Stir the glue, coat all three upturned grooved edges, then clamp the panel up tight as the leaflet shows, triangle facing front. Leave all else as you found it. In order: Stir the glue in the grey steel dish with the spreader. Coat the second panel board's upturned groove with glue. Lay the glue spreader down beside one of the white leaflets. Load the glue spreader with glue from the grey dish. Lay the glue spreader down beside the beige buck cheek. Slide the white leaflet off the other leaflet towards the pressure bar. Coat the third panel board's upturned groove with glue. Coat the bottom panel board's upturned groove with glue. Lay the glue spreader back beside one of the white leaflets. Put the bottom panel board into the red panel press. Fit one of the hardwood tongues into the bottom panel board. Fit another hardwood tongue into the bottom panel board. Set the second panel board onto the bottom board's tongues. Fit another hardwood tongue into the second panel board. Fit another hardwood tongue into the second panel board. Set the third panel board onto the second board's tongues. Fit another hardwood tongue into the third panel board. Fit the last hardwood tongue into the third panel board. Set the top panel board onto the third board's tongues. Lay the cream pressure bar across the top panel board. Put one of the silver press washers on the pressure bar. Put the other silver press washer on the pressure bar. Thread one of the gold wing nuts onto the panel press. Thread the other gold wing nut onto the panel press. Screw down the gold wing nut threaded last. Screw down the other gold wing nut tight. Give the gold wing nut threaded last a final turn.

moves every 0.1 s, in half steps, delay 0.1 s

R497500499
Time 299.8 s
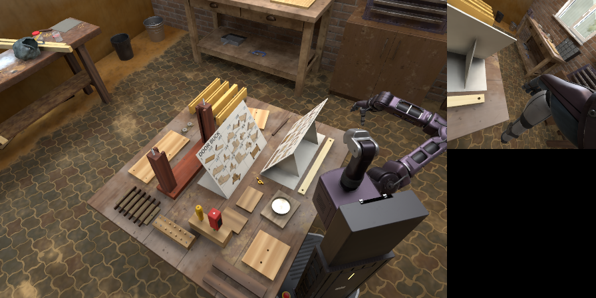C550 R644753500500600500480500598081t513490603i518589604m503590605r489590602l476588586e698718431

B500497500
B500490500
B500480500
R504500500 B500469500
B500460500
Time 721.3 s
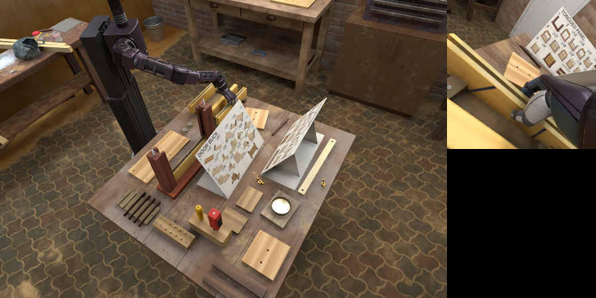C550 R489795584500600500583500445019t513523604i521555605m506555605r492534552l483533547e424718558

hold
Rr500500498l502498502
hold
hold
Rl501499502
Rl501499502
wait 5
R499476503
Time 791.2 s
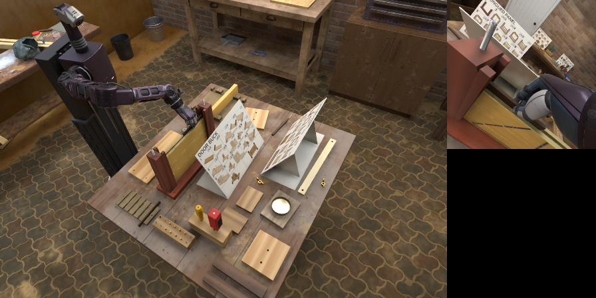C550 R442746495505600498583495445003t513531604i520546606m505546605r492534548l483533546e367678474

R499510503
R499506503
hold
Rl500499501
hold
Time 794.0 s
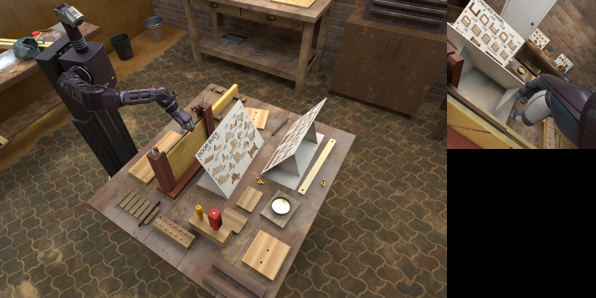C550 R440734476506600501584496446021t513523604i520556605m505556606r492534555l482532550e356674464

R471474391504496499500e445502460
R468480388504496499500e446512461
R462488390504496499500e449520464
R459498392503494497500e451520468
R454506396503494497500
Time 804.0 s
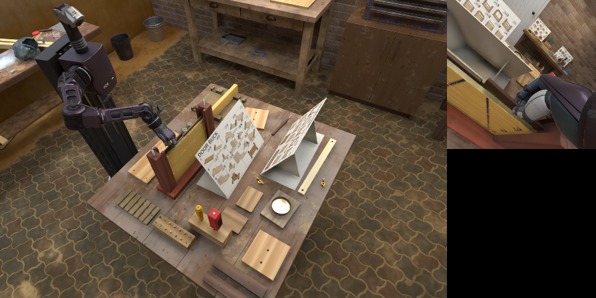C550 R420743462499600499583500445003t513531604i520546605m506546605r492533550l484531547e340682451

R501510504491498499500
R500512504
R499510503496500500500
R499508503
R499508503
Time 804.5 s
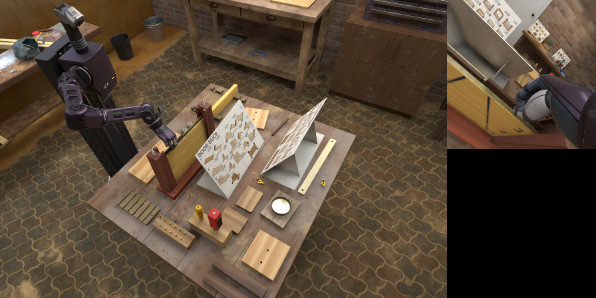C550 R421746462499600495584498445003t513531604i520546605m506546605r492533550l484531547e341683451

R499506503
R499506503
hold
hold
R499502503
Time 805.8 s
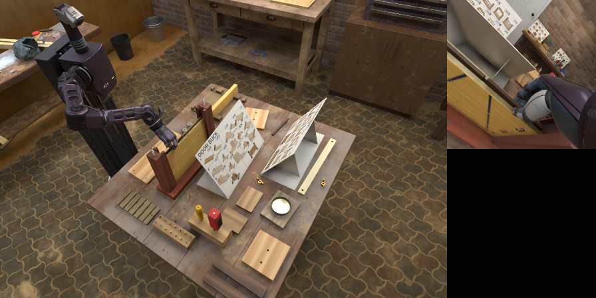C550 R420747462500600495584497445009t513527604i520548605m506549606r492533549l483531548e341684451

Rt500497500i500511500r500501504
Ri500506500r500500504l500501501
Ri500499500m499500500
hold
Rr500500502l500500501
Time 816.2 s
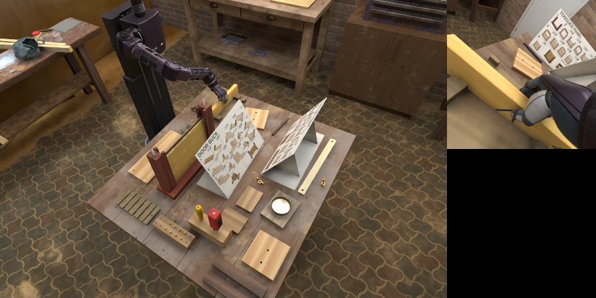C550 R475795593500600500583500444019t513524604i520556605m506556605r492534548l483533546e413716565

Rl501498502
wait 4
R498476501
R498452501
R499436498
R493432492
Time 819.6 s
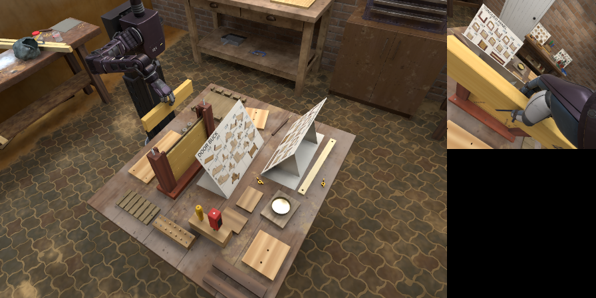C550 R421708489497600503582504443019t513524604i520555605m506556605r492534548l483531547e345675531

R561542426496500495500e585510498
R549552455e564520498
R525550481495502498500e525520498
R506530500
R500510504497500499500
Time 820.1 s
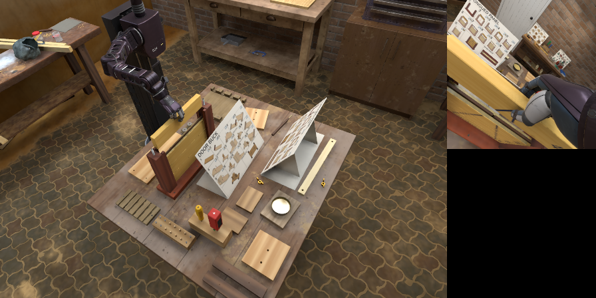C550 R431718478499600501582501443019t513524604i520555605m506556605r492534548l483531547e357677530

R500498506
hold
hold
hold
hold
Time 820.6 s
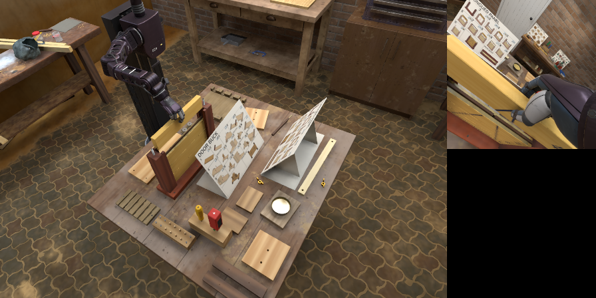C550 R431719478500600500582500443019t513524604i520555605m506556605r492534548l483531547e357678530

R499496507
hold
hold
hold
R500502504
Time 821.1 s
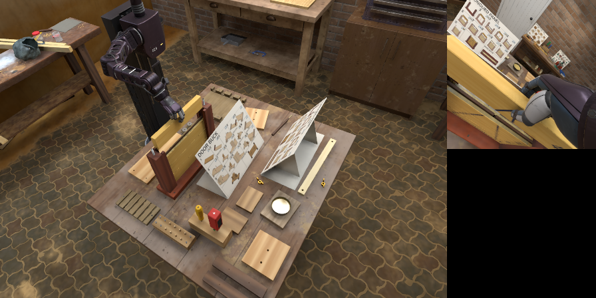C550 R431719478500600500582500443019t513524604i520555605m506556605r492534548l483531547e357678530

R500508504
R500512504
R500512504502498499500
R500512504
R500512504
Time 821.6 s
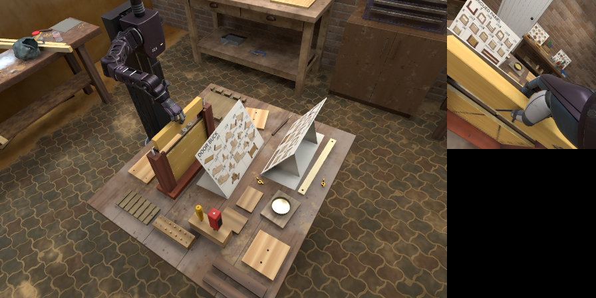C550 R431722478500600501582501443019t513524604i520555605m506556605r492534548l483531547e357679530

R499514503
R499514503
hold
hold
hold
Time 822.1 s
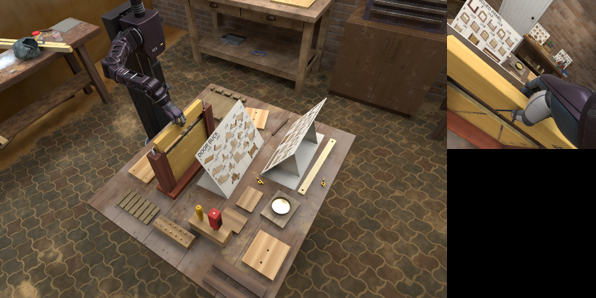C550 R431726478500600501583501444019t513524604i520555605m506556605r492534548l483531547e357681529

R499506507
R500518506499502498500
R500532504
R499536503
R497530503
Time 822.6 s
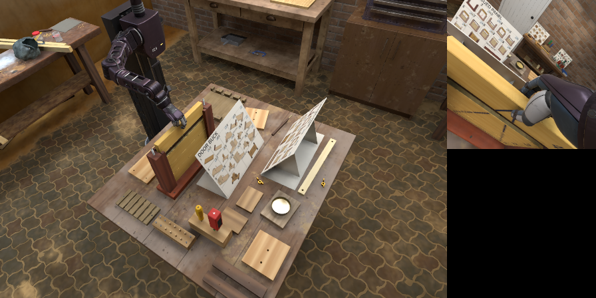C550 R431732478501600501582500443019t513524604i520555605m506556605r492534548l483531547e356683529

R498522505
R500514504
R500512504
R500510504
R500508504
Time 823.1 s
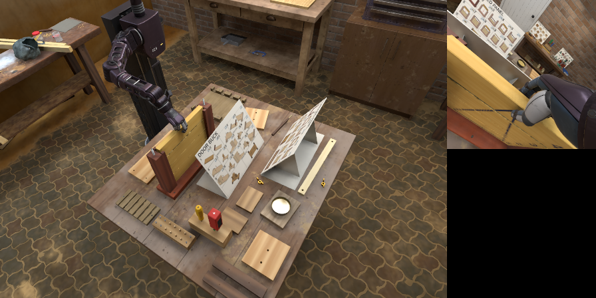C550 R431737478501600501582500443019t512524604i520555605m506556605r492534548l483531547e356686529

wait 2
R499502503t502521493i498488497m499490496l500499501
Rt501507498i499496499m500496499l500500501
Rt500499500i500501500m500501500l500501500
Rt500497500i500503500m500503500l500501499
Rt500496500i500505500m500505500
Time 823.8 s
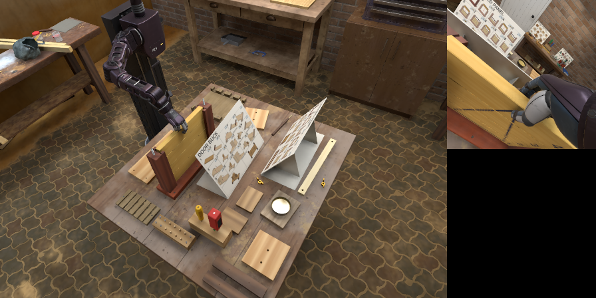C550 R431737479501600501582500443022t512522604i520557606m506557605r492534548l483531548e357686529

Rt500492500i500508500m500508500r500500502l500500501
Rt500494500i500506500m500505500r499501504
Ri500503500r500499505
Rr500499503l500501501
Rr500499503
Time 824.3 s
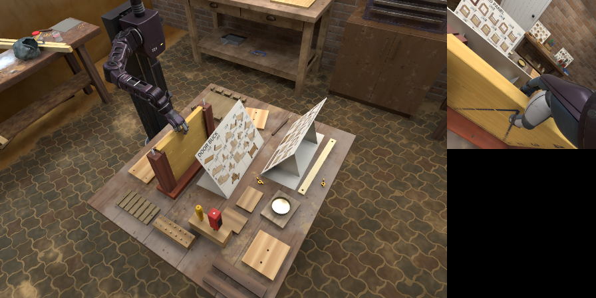C550 R431738478501600501582500443037t512515604i520564606m506564605r492534552l482531548e357686529

hold
Rl500501501
Rr500500501
R500498504
R500486504t500491500i500509499m500509500
R500466504
R500450504i500507500
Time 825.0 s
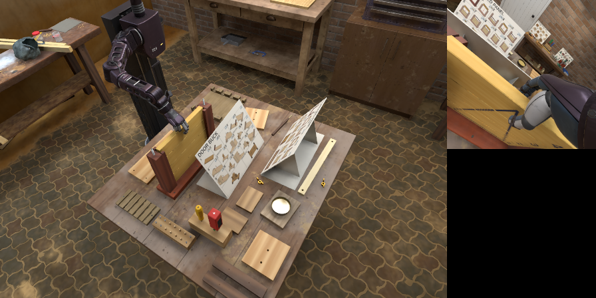C550 R431735479501600501582500443049t512509604i520571605m506570605r492533555l482533550e356685529

R500446504
R499434503e503472503
R501414502e509464505
R500420504e509466505
R500456504
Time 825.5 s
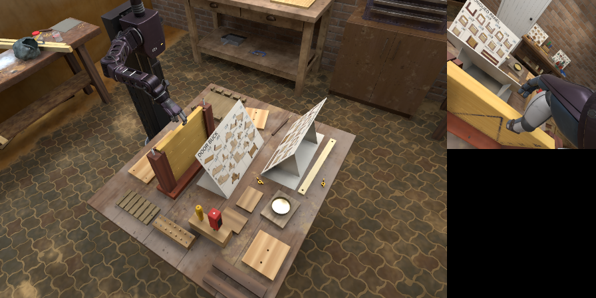C550 R431718479501600501582500443055t512506604i520573606m506573605r492533555l482533550e357678530

hold
hold
hold
hold
hold
B500502500
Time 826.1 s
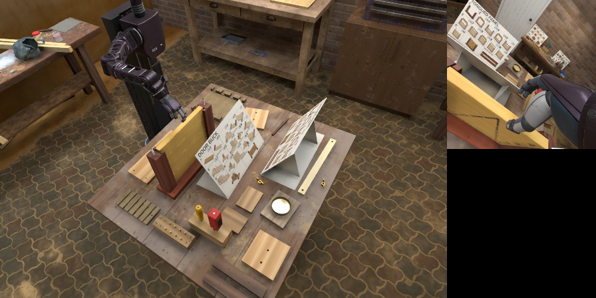C550 R431716478501600501582500443055t512506604i520573606m506573605r492533555l482533550e357677530

B499506498
B497513496
B495521495
B493529494
B492535492
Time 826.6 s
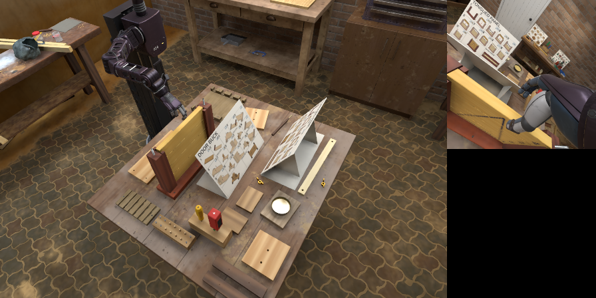C550 R431717484501600501581500442055t512506604i520573606m506573605r492533555l482533550e358677535

B491541490
B489547488
R500498504 B488552487
B487557486
B487562484
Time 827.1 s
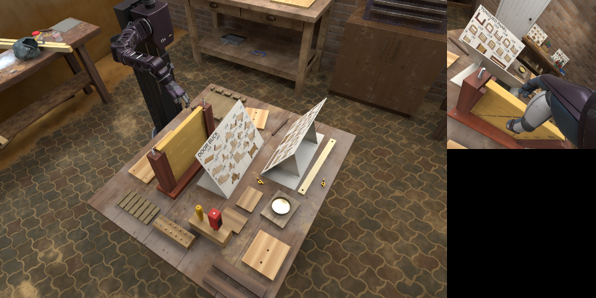C550 R434716504501600501579500439055t512506604i520573606m506573605r492533555l482533550e362677557

B486565483
B485568483
B484571483
B484572483
B484572482
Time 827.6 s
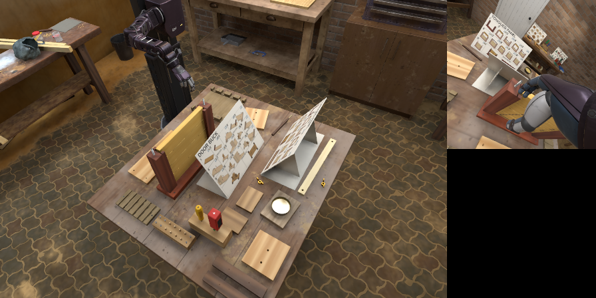C550 R439716538501600501574500433055t512506604i520573606m506573605r492533555l482533550e372677598

B485571482
B485570483
B485569483
B485566484
B486563484
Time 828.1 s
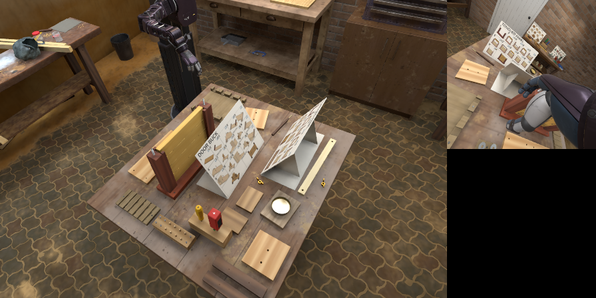C550 R445716565501600501570500429055t512506604i520573606m506573605r492533555l482533550e381677625

B487559485
B488555486
B489550488
B490544489
B491537491
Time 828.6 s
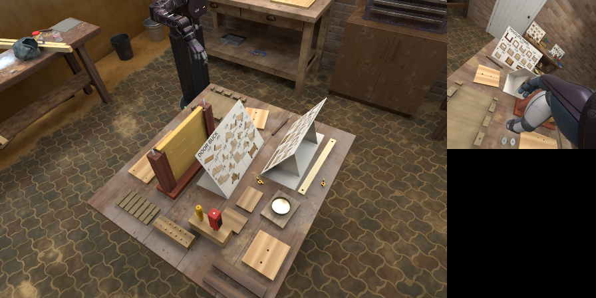C550 R453716591501600501566500425055t512506604i520573606m506573605r492533555l482533550e393677658

B493532492
B495524494
B496517496
B497510498
B500504499
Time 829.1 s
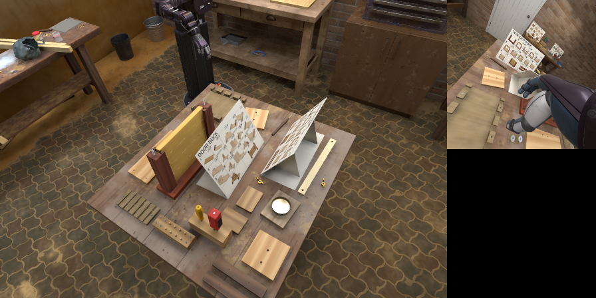C550 R456716600501600501565500424055t512506604i520573606m506573605r492533555l482533550e398677668

B504501499
B510503498
B516506496
B522509495
B527511493
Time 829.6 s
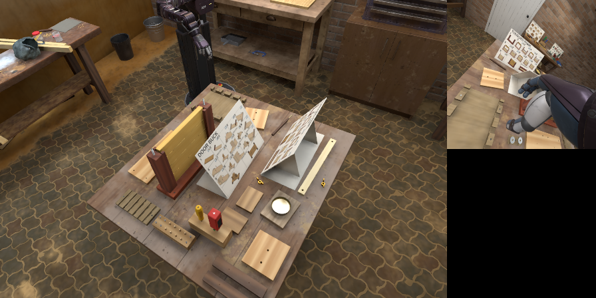C550 R458716597501600501564500423055t512506604i520573606m506573605r492533555l482533550e400677667

B532513492
B537515491
B542517490
B547519488
B551521487
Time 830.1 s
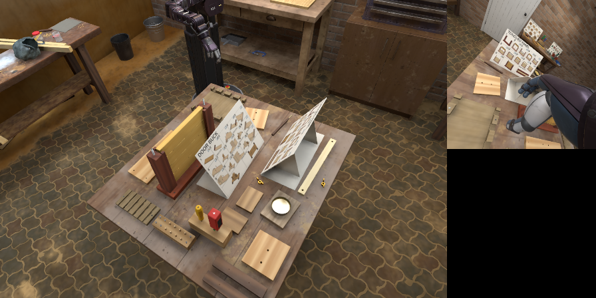C550 R471716587501600501562500421055t512506604i520573606m506573605r492533555l482533550e414677659

B555522487
B559523486
B561524485
B564525484
B567527483
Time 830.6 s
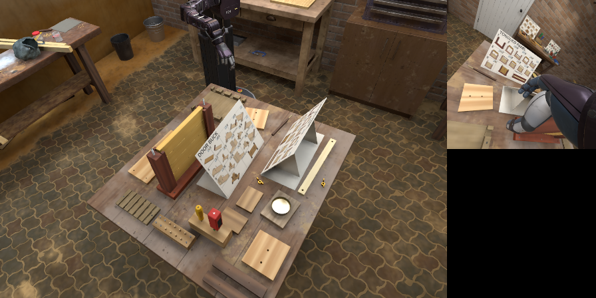C550 R492716568501600501557500418055t512506604i520573606m506573605r492533555l482533550e441677642

B568527483
B569527483
B570527483
B569528483
B569528483
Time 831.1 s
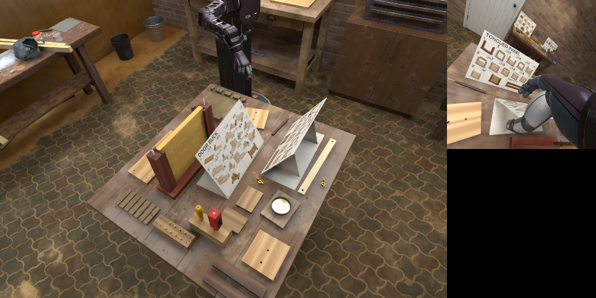C550 R514716546501600501552500414055t512506604i520573606m506573605r492533555l482533550e468677623

B569527483
B567526484
B565526484
B563525485
B560524485
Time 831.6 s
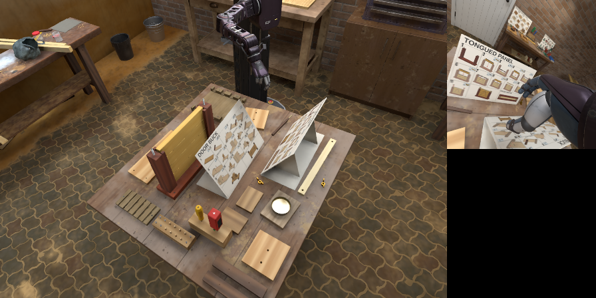C550 R532717525501600501547500412055t512506604i520573606m506573605r492533555l482533550e487677607

B557523486
B553521487
B549519488
B545518489
B541516490
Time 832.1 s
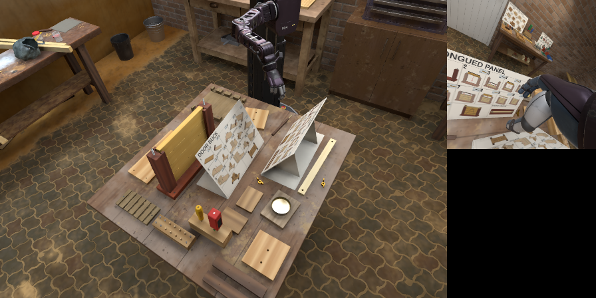C550 R547716505501600501542500409055t512506604i520573606m506573605r492533555l482533550e509677587

B535514491
B530512492
B524510494
B519508496
B513506497
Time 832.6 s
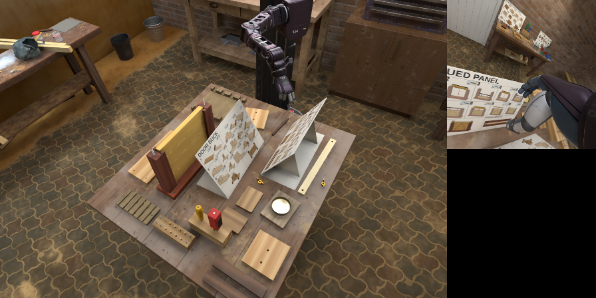C550 R555716495501600501540500408055t512506604i520573606m506573605r492533555l482533550e519677578

B507503498
hold
hold
hold
B502502499
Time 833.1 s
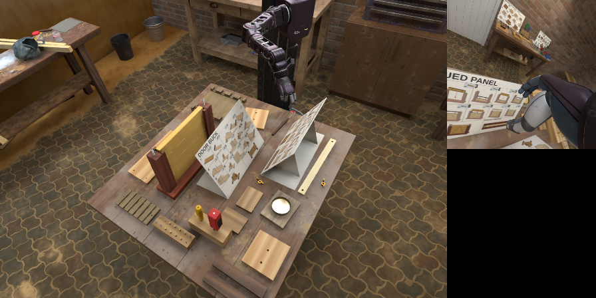C550 R555716494501600500539500408055t512506604i520573606m506573605r492533555l482533550e520677576

B507505498
B512510496
B517514495
B521518493
B526521491
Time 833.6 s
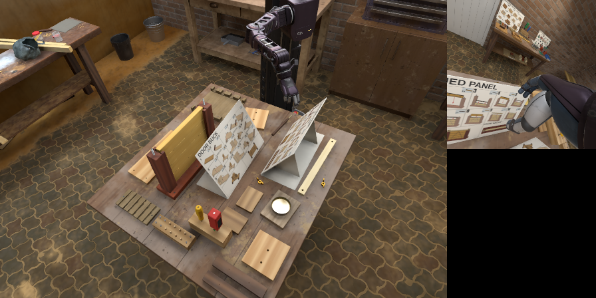C550 R561716490501600500538500407055t512506604i520573606m506573605r492533555l482533550e527677573

B531525490
B535529489
B538532487
B542534486
B546537485
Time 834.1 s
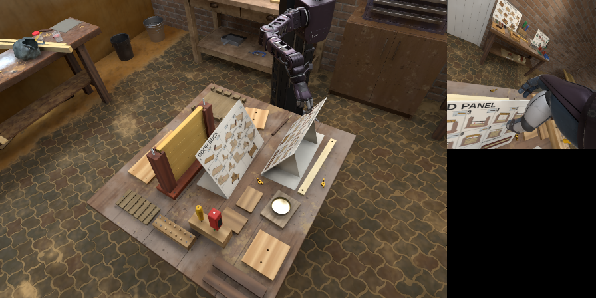C550 R573716482501600500534500406055t512506604i520573606m506573605r492533555l482533550e540677567

B549539484
B552542483
B553543483
B555545482
B557545481
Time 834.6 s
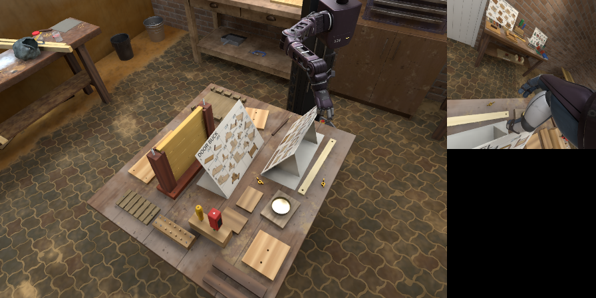C550 R592716466501600500528500404055t512506604i520573606m506573605r492533555l482533550e564677554

B559547480
B558547481
B558547481
B558547481
B556545482
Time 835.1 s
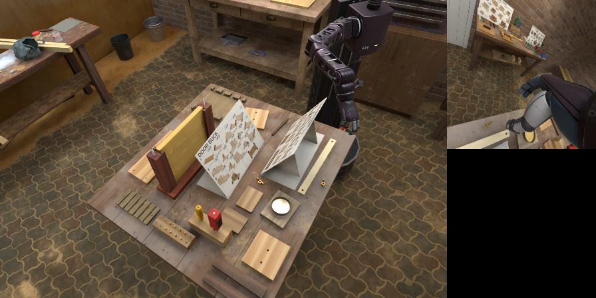C550 R612716448501600500521500402055t512506604i520573606m506573605r492533555l482533550e590677537

B555544482
B553543482
B551542483
B548539484
B546537485
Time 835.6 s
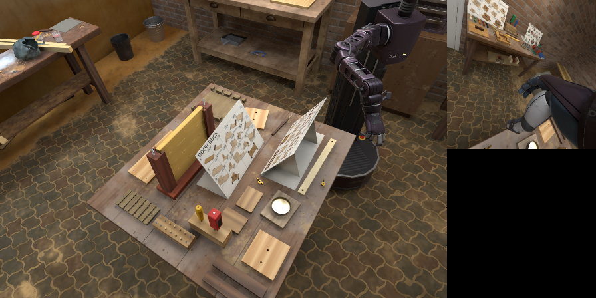C550 R629716430501600500515500401055t512506604i520573606m506573605r492533555l482533550e614677520

B542534487
B539532488
B535529488
B531525489
B526521491
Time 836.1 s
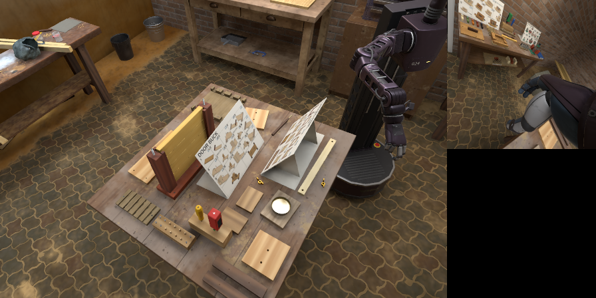C550 R642716414501600500510500400055t512506604i520573606m506573605r492533555l482533550e633677504

B521517493
B516513495
B511510497
B506506498
hold
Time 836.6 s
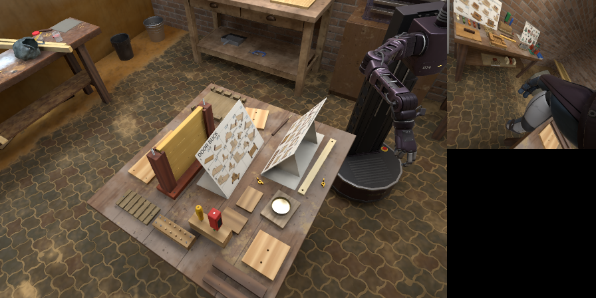C550 R647716409501600500508500400055t512506604i520573606m506573605r492533555l482533550e639677499

hold
hold
hold
hold
hold
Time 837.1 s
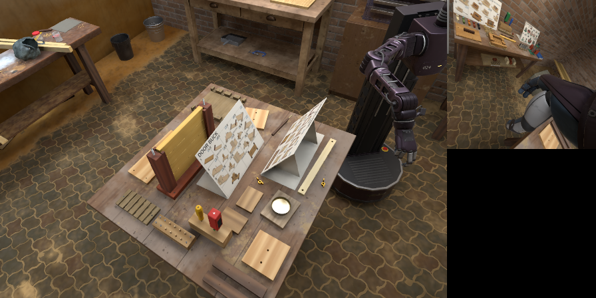C550 R647716409501600500508500400055t512506604i520573606m506573605r492533555l482533550e639677498

hold
hold
R490518517500516500500
R480536532500532500500
R473546541500540500500
R471546542500540500500
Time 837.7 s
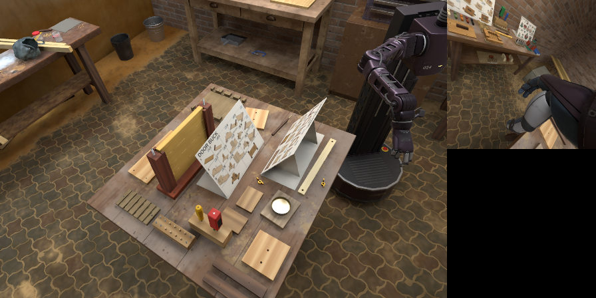C550 R645720411501600500498500400055t512506604i520573606m506573605r492533555l482533550e637678501

R473548541500540500500
R473548541500540500500
R473548541500540500500
R473548539500540500500
R473548539501540502500
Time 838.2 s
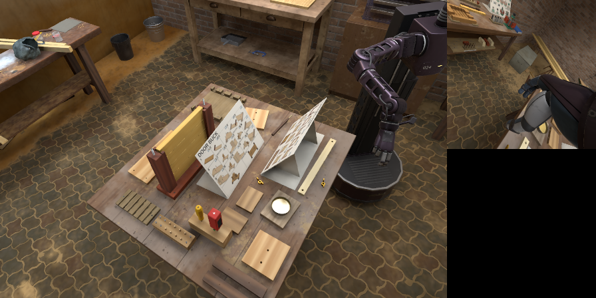C550 R636733422501600499461500408055t512506604i520573606m506573605r492533555l482533550e629682510

R473546539503540501500
R473548541502540499500
R473548539500540500500
R471548540500540500500
R473546539500540500500
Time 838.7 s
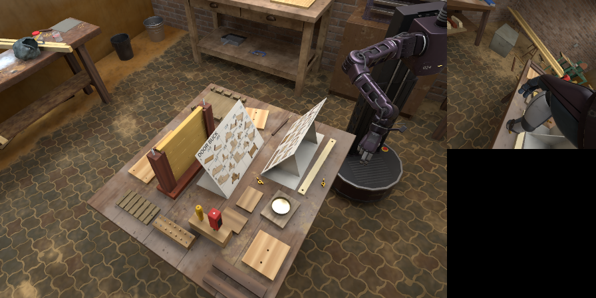C550 R629746431501600500432500427055t512506604i520573606m506573605r492533555l482533550e627687514

R473546539500540500500
R473546539501540502500
R473548539501540502500
R473548541501540502500
R473548539500540500500
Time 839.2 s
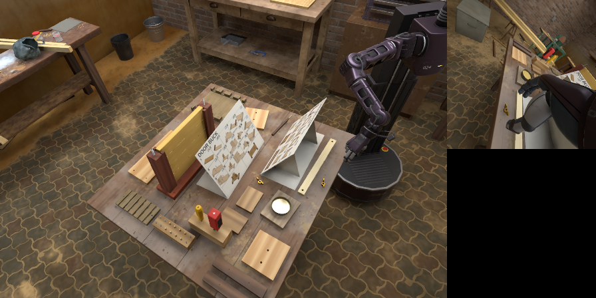C550 R622757440500600499412500452055t512506604i520573606m506573605r492533555l482533550e626690514

R473548539502540499500
R473548539502540499500
R474546538501540502500
R473546539501540502500
R473546539500540500500
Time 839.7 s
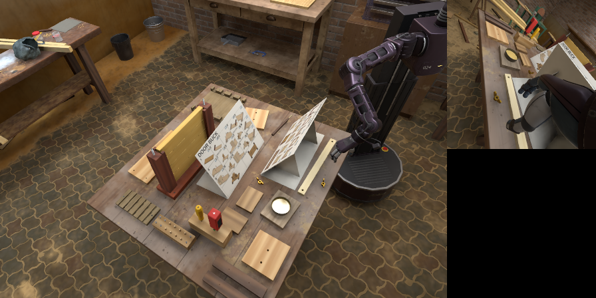C550 R615769449500600500401500485055t512506604i520573606m506573605r492533555l482533550e626694513

R473546539500540500500
R473548539500540500500e509516486
R473548539501540502500
R473546539501540502500
R473546539500540500500
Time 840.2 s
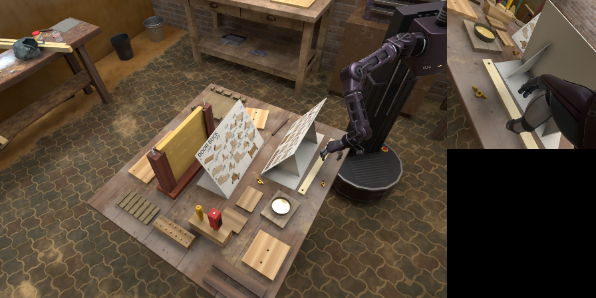C550 R606782460500600500403500523055t512506604i520573606m506573605r492533555l482533550e629700510

R473546539500540500500
R473546539500540500500
R474544536500536500500
R484528524500524500500
hold
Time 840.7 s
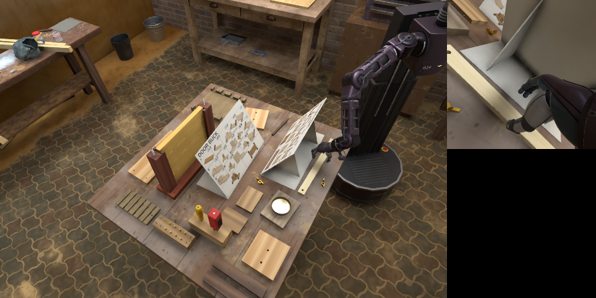C550 R599794469500600500416500554055t512506604i520573606m506573605r492533555l482533550e632707507

hold
hold
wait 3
R500498500
hold
hold
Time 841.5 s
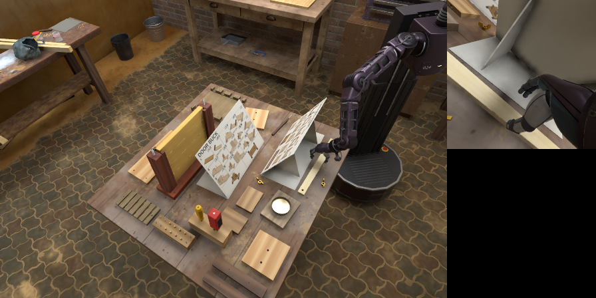C550 R599795469500600500417500555055t512506604i520573606m506573605r492533555l482533550e632707507

hold
R506510498500504500500
R511522496500506500500
R509534496
R506538500501502502500
R503540501
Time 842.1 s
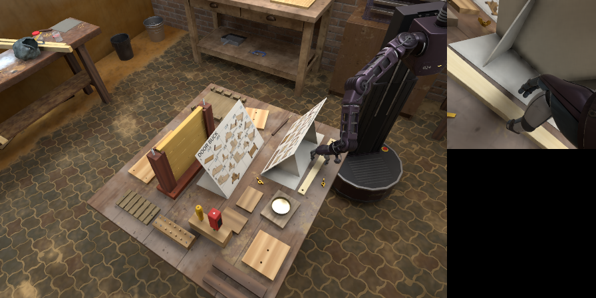C550 R600799468500600500418500557055t512506604i520573606m506573605r492533555l482533550e635711505

R503536501
R501522502
R503508501
hold
hold
